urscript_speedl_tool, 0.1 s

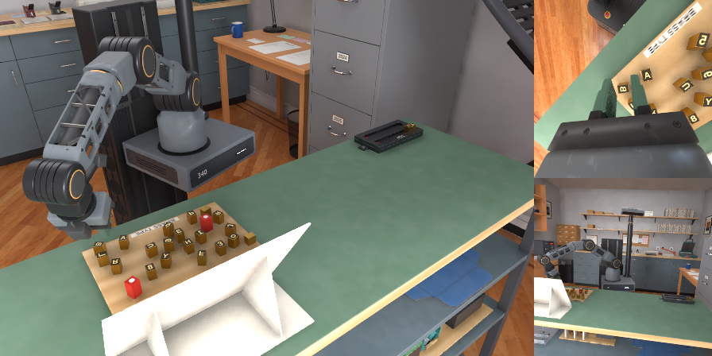R -342 510 670, -2 86 50, 100 0 3, 25. Base. Camera 1442, -1 51 86, 100 2 0

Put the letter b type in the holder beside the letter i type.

speedl(in_tool([-0.010, -0.019, 0.041, 0.00, 0.00, 0.00]), a=5)
rq_move(187)
set_base([0.000, 0.000, 0.00])
